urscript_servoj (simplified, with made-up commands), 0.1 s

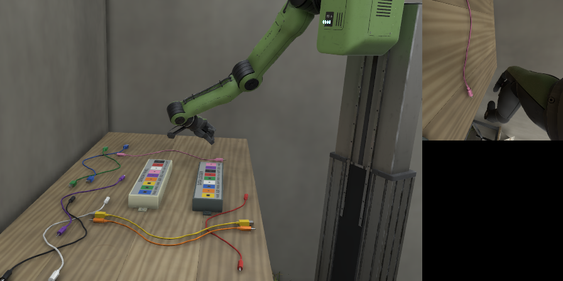R joints 12 34 44 -112 77, 189 -500 86, -68 39 -62, -50 -87 0, 14, tips 17 26 106, 17 68 108, 6 43 74, -10 40 66. Torso joints 933. Base. Camera 1020 882 543, -49 -83 -27, -87 50 4
servoj([0.2009, 0.5872, 0.7758, -1.9608, 1.3377])
rq_move(218)
set_thumb([0.017, 0.026, 0.106])
set_index([0.017, 0.068, 0.108])
set_middle([0.006, 0.043, 0.074])
set_ring([-0.010, 0.040, 0.066])
set_torso([0.933])
set_base([0.000, 0.000, 0.0000])

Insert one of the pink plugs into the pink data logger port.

servoj([0.2293, 0.5832, 0.6876, -1.9336, 1.3775])
rq_move(217)
set_thumb([0.017, 0.027, 0.106])
set_ring([-0.010, 0.040, 0.067])
set_base([0.000, 0.000, 0.0005])
